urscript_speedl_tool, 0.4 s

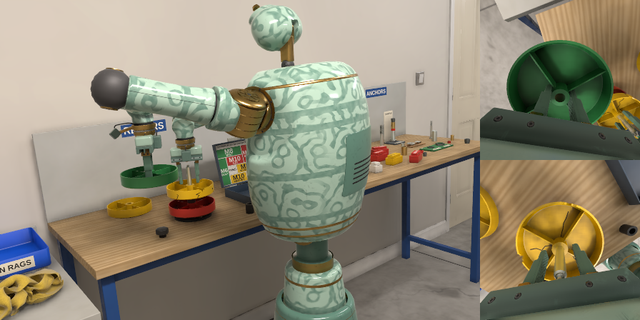R -213 396 1574, 1 100 0, 100 -1 9, 48. L -294 302 1307, 0 100 0, -10 0 99, 31. Base. Camera 532, -2 21 98, 100 8 0

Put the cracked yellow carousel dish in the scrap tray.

speedl(in_tool([0.001, 0.001, 0.033, 0.00, 0.00, 0.00]), a=5) # right
rq_move(144) # right
speedl(in_tool([0.000, 0.000, 0.000, 0.00, 0.00, 0.00]), a=5) # left
rq_move(255) # left
set_base([0.000, 0.000, 0.000])
